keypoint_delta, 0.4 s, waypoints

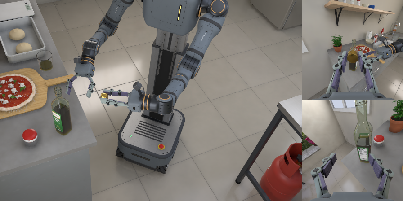R -208 1161 1014, -16 44 -89, -93 25 29, 92. L -70 1020 888, -97 13 20, 20 -4 98, 31. Camera 1337, 8 75 65, 99 -10 0

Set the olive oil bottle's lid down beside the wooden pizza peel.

R487402493576532565644554509 L487574536517410511524398574
